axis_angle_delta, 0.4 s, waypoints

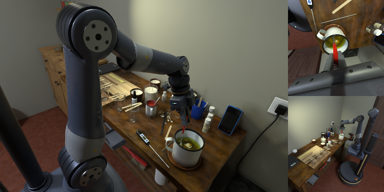R 442 -112 192, 5 -34 -94, 99 13 0, 15. Base. Camera -37 -328 618, 61 58 -54, 71 -71 4

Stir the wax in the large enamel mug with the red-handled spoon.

position: 0.3 -5.6 0.1; rotation: 0.78 0.55 -0.31 0.3; gripper: 0.8
base: 0.0 0.0 0.0
